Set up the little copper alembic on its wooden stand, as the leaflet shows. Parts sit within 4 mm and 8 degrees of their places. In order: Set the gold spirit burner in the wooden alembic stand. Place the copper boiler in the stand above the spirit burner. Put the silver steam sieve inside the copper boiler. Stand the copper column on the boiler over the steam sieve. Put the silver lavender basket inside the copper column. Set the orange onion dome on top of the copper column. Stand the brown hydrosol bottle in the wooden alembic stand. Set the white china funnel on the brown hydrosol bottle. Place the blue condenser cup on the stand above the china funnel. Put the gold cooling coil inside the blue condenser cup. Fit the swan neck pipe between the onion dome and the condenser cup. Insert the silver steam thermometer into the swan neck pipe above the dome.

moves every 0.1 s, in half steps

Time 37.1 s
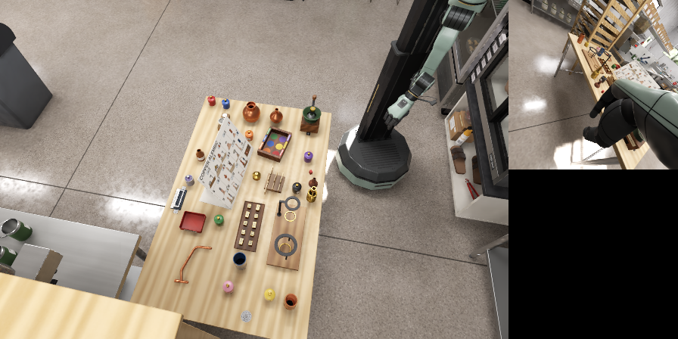C560 R675841516498600499416498446011t519534649i521578650m508553590r487549580e734841595

B566496445
B566496444
B567496444
B567496444
B566496444
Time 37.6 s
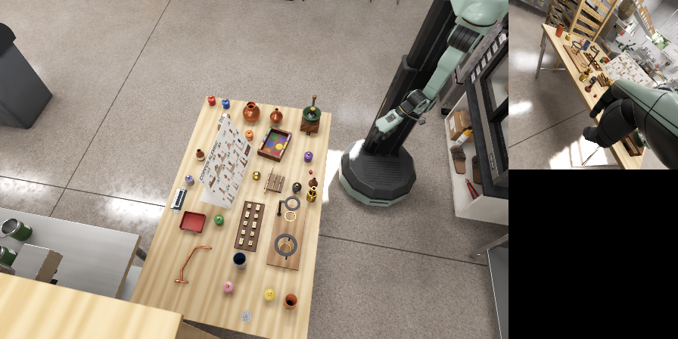C560 R654841495498600499406498466011t519534649i521578650m508553590r487549580e729841558

B565496445
B564496446
B563496447
B562496449
B560497451
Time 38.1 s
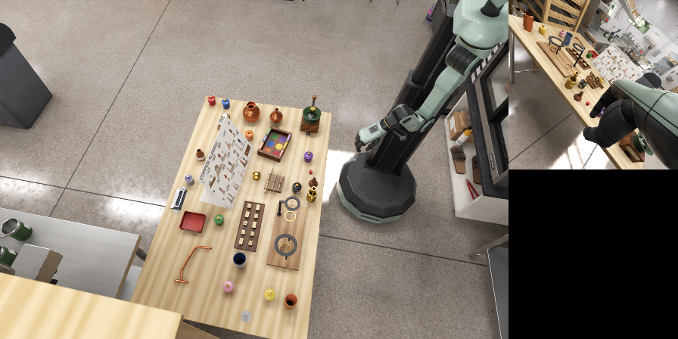C560 R629841480498600500401498488011t519534649i521578650m508553590r487549580e716841525

B558497453
B557497454
B555497456
B553498459
B550498461
